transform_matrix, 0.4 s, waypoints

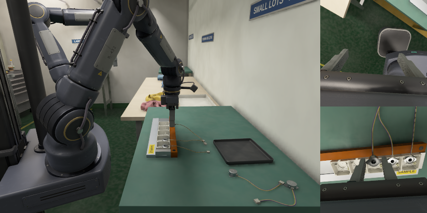R 440 -66 961, -1 0 -100, -43 -90 0, 35. L 289 339 1184, 0 0 -100, 0 -100 0, 110. Base. Camera 106 -736 1259, 37 88 -29, 92 -39 -2
right matrix: 0.903 -0.430 -0.007 0.440 -0.430 -0.903 0.001 -0.066 -0.006 0.002 -1.000 0.961; gripper: 0.035
left matrix: 1.000 0.000 -0.002 0.289 0.000 -1.000 -0.001 0.339 -0.002 0.001 -1.000 1.184; gripper: 0.110
base: 0.000 0.000 0.000

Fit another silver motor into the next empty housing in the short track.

right matrix: 0.903 -0.429 -0.007 0.415 -0.429 -0.903 0.001 -0.055 -0.006 0.002 -1.000 0.946; gripper: 0.032
left matrix: 1.000 0.000 -0.001 0.289 0.000 -1.000 -0.001 0.339 -0.001 0.001 -1.000 1.184
base: 0.000 0.000 0.001
